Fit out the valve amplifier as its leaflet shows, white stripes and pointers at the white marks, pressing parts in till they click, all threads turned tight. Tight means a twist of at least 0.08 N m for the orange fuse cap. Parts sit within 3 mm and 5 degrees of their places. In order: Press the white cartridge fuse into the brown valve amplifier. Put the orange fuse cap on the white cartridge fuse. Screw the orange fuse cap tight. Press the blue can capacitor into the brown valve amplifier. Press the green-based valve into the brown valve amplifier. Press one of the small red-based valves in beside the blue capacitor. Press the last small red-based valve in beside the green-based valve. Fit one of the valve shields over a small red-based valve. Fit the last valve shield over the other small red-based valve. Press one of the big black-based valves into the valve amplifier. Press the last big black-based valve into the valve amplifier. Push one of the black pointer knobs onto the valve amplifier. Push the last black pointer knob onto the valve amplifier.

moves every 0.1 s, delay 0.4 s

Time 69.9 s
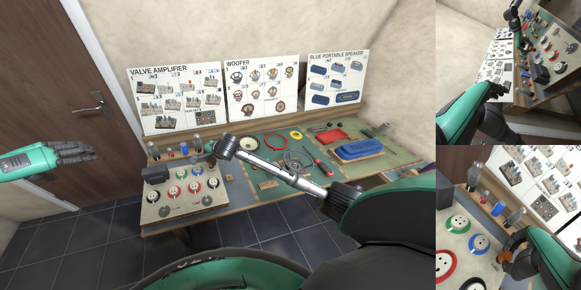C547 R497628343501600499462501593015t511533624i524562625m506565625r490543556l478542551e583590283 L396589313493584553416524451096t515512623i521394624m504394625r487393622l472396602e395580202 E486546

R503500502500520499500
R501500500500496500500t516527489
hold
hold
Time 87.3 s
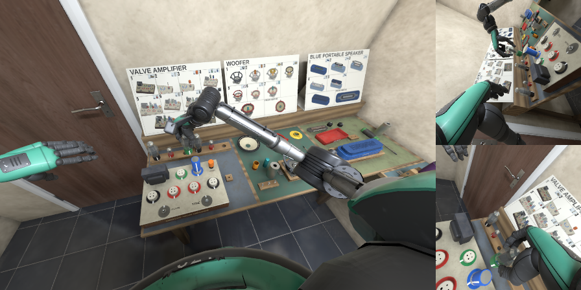C547 R473597342500600500428500570032t515523624i524570626m506570625r490543556l478542551e568577302 L396589313493584553416524451096t515512623i521394624m504394625r487393622l472396602e395580201 E486546

R499523499
R500515499500503500500
hold
R500502500
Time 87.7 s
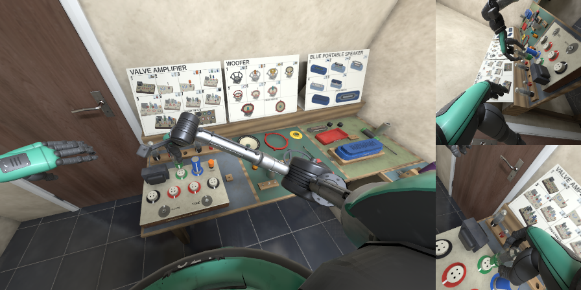C547 R465608334501600499441501581032t515523624i524570626m506570625r490543556l478542551e560583298 L396589313493584553416524451096t515512623i521394624m504394625r487393622l472396602e395580201 E486546

hold
hold
R500501500
R499503500501501500500
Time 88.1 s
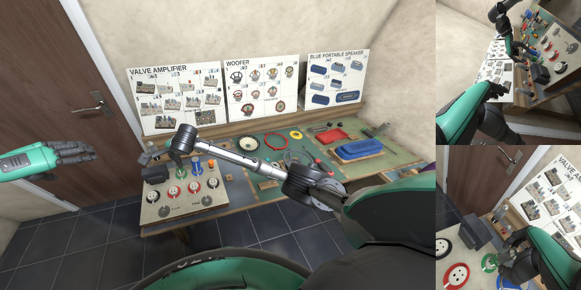C547 R465614334501600499445501583032t515523624i524570626m506570625r490543556l478542551e559586296 L396589313493584553416524451096t515512623i521394624m504394625r487393622l472396602e395580201 E486546

R499504500
R500505500500501500500
R500506500i497486496m501490497
R500508500
hold
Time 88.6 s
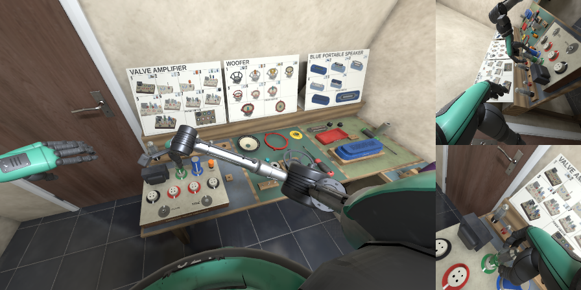C547 R465615334501600500445500584032t515523624i524570626m506570625r490543556l478542551e559586296 L396589313493584553416524451096t515512623i521394624m504394625r487393622l472396602e395580201 E486546

Rt504525493i498485496m500489496
Rt504527492m499488496
R501504500
R501504500t505532490i498482495m499486495
